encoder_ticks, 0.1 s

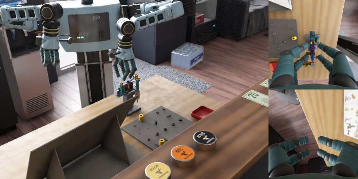R joints 117 41 -96 108 -75 104 -130, 429 -173 1120, 5 -20 -98, 96 26 0, 18, tips 19 -17 109, 19 17 109, -19 17 109, -19 -17 109. L joints 118 53 -112 134 -79 75 -70, 350 136 1013, 5 -8 -100, -83 -55 0, 24, tips 19 20 131, 19 -20 131, -19 -20 131, -19 20 131. Torso joints 712. Base. Camera 1593 21 1639, -86 11 -49, 14 99 -3
3377,2520,958,3280,1195,3236,572,18,19,-17,109,19,17,109,-19,17,109,-19,-17,109,3396,2652,779,3570,1154,2897,1256,24,19,20,131,19,-20,131,-19,-20,131,-19,20,131,712,0,0,2048

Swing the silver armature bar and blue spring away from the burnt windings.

3377,2519,958,3280,1195,3237,573,18,19,-17,109,19,17,109,-19,18,109,-19,-17,109,3395,2654,778,3571,1154,2897,1254,24,19,20,131,19,-20,131,-19,-20,131,-19,21,131,712,0,0,2048
